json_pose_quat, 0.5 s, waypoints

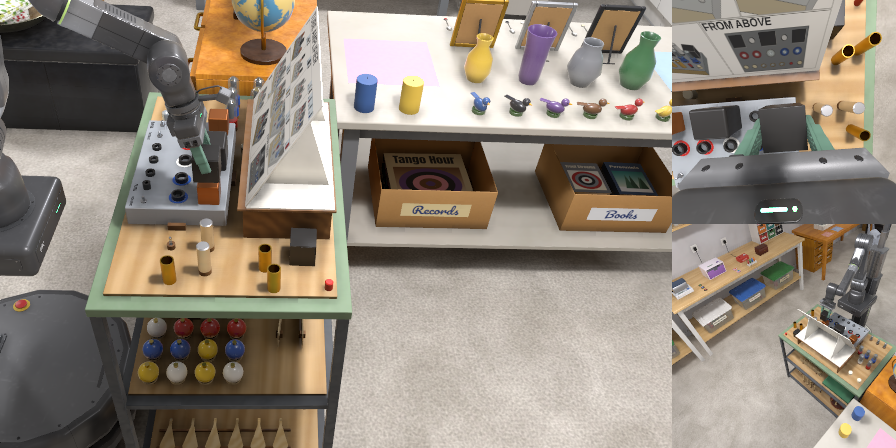R 534 7 186, 26 0 -97, 2 -100 1, 56. Base. Camera 713 -1134 1068, 7 73 -68, 100 -3 7
{"arm": {"position": [0.534, 0.007, 0.186], "rotation": [0.002, 0.991, 0.011, 0.131], "gripper": 0.056}, "base": [0.000, 0.000, 0.000]}

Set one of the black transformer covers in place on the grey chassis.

{"arm": {"position": [0.533, 0.016, 0.176], "rotation": [0.001, 0.992, 0.007, 0.130], "gripper": 0.042}}
